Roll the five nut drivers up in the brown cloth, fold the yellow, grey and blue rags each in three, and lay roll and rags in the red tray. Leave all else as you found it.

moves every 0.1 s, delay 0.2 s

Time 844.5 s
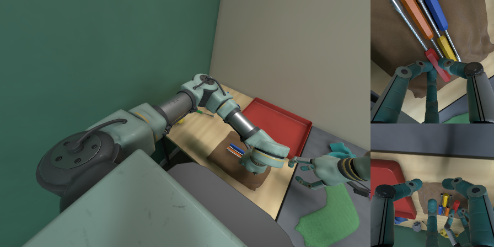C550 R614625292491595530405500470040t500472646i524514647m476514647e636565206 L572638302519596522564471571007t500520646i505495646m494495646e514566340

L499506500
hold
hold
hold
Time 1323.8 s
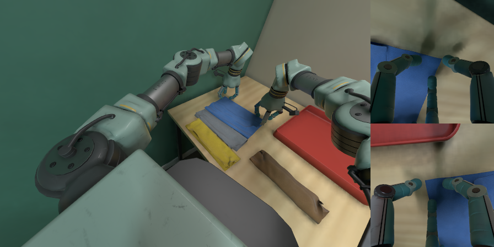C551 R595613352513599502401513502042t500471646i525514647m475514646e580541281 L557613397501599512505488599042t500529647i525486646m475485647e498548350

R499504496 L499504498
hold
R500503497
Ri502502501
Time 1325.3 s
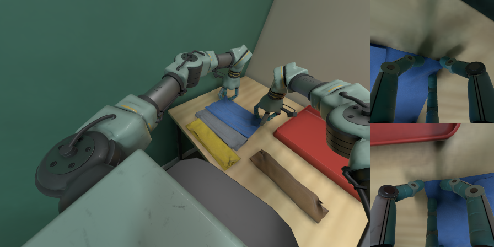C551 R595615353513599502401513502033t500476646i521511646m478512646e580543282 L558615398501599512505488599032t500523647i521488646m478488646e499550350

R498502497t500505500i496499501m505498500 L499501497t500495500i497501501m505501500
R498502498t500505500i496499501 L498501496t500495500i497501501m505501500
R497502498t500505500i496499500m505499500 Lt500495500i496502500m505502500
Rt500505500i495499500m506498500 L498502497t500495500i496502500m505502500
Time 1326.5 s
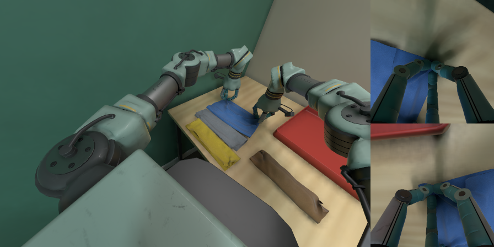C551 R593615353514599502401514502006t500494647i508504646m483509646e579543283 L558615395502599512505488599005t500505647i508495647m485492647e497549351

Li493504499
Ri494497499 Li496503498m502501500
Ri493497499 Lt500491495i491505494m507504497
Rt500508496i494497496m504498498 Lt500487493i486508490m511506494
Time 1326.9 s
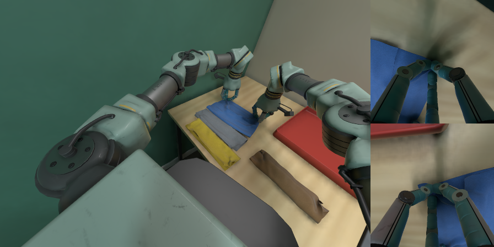C551 R592614354514599502401514502006t500495649i507503648m483510647e578543283 L558614395501599512505487599004t500504649i507496649m485491647e497549351

Rt500512494i489495493m509495496 Lt500485492i484509489m512507493
Rt500516491i484492489m514493493
R499502497m511494495 Lm507504496
hold
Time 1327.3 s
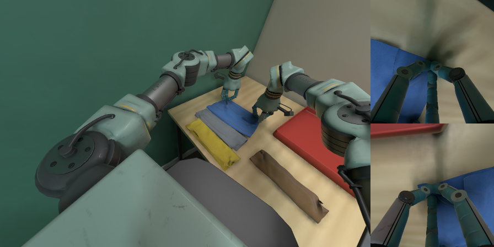C551 R592614354514599502401514502003t500495649i506503648m486508645e578543283 L558615395501599512505488599000t500503648i506495648m491495644e497549351

Rm504498498
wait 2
R499499497 L499499498
R499497496 L499496498i485511490
R499495496 L499494498
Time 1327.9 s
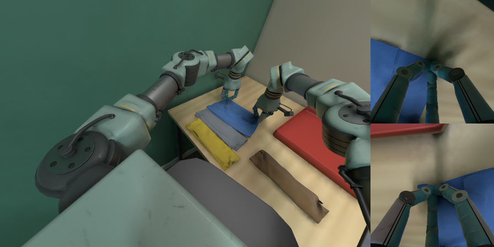C551 R592615354514599502401514502000t500496648i505505647m492505643e578543283 L558615395501599512505488599000t500502648i506494648m492494644e497549351

R500493496 L499492498
R500492496t500513493 L498491498
R500492496 L498491498
R499494496
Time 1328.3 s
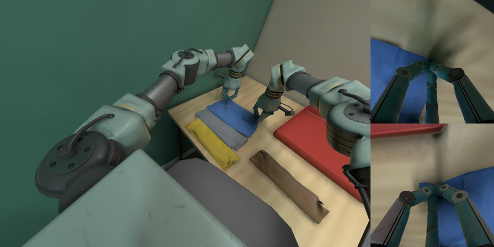C551 R592613353514599502401514502000t500497648i505506647m492505643e578542282 L558613395501599512505488599000t500502647i506494648m492494644e496548351

hold
hold
hold
hold
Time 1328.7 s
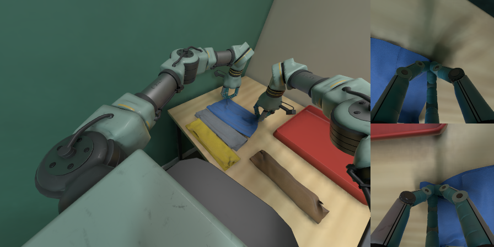C551 R592612353514599502401514502000t500497648i505506647m492505643e579540282 L557612395501599512505488599000t500502647i506493648m492494644e496547351

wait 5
R501498496 L501498498501501499500
R502498495501500500500 L503497498
R503498495502500500500e508503497 L505497499502501498500
R503498495e508502495 L506497499502501498500
R503498495502500499500e507502496 L507498498502501498500
R503497494502500499500 L507498498502501498500
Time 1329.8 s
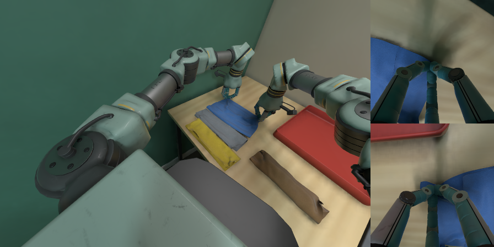C551 R593612352514599503401514502000t500497648i505506647m492505643e581540281 L559611395503599513506487599000t500502647i506493648m492494644e496547351

R502498495502500499500 L507498499502501497500
R503497495502500500500 L507496499502501497500
R503497495502500500500 L506497499502501497500
R504497495503500500500 L506498498502502498500
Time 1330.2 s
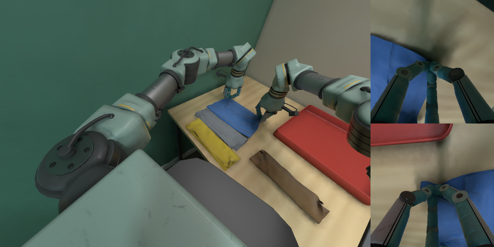C551 R594611351515599505401514503000t500497648i505506647m492505643e585538279 L561611395505599515507484598000t500502647i506493648m492494644e496548351

R504498495 L507498499503502498500
R504498495502500499500 L507497499503501498500
R503498495502500499500 L507497499502501498500
R503497495 L506497499502501498500
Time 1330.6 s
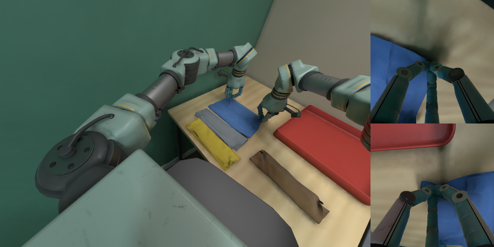C551 R595611351515599508401514503000t500497648i505506647m492505643e588536277 L564611396509598518508482598000t500502647i506493648m492494644e497548351

R502498496502500500500 L505497499502501498500
R501498496 L504498498502501498500
hold
R501498497501500500500
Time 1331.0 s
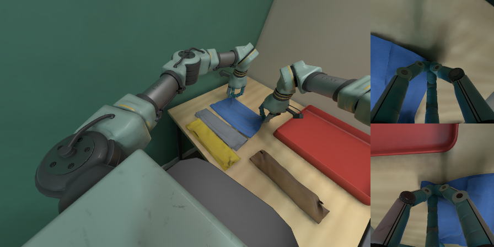C551 R596610350516598510401515503000t500497648i505506647m492505643e590535275 L567610396511597520509479597000t500502647i506493648m492494644e497548350

hold
hold
hold
hold
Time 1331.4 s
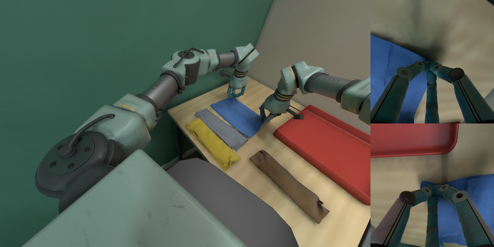C551 R597610349516598511401515504000t500497648i505506647m492506643e592535274 L567610396513597521509478597000t500502647i505493648m492494644e497548350

hold
R499499499
hold
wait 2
R499496497503495503500 L498495498500504500500
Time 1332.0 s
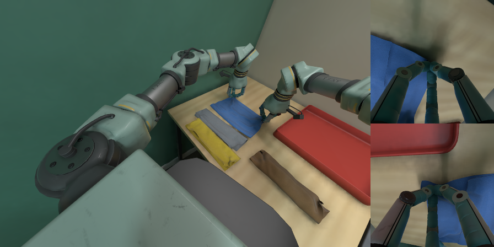C551 R596610350516598511401515503000t500497648i505506647m492506643e591535274 L567610396513597521509478597000t500502647i505493648m492494644e497548351

R498493496505489506500 L496492497500509500500
R498490494508485508500 L494489496500513500500
R496490494509483509500 L494489495501515501500
R496490494509482508500 L493490495500515501500
R496492494509481506500 L494491495500515501500
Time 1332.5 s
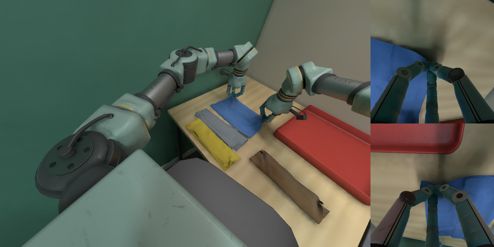C551 R596609349509598517401510494000t500497648i505506647m492505643e597534270 L566608396514597520518478596000t500502647i505493648m492494644e495547351

R496493494508480504500 L493492496499514500500
R495494494508480502500 L493492496499514500500
R495494494508479502500 L493492495498514501500
R495494494509480501500 L493492495498514501500
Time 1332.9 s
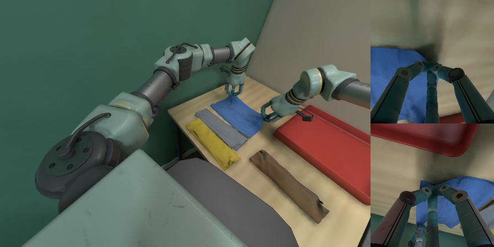C551 R594606348496596528404504471000t500498647i505506647m492505643e606534263 L564606395517597517536478591000t500502647i505493648m492495644e490545353

R496494494509480501500 L494493495498514501500
R496493494509480501500 L494493495499513501500
R495494494508479500500 L493494495499513501500
R495495494508480498500 L492494495499513501500
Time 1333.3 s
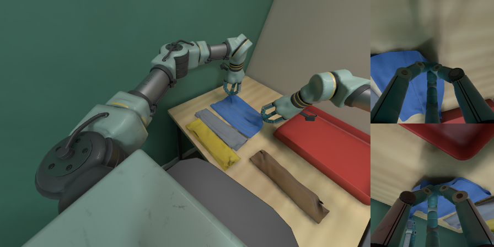C551 R592604347486592535414507449000t500498647i505507647m492505643e611536257 L562603393518598511551481584000t500502647i505493648m492495644e488544354

R494497494508480496500 L492496495499513502500
R494497494508480495500 L493496494500513502500
R494497494508480494500 L493496494500513502500
R494497494508481494500 L493496494500513502500
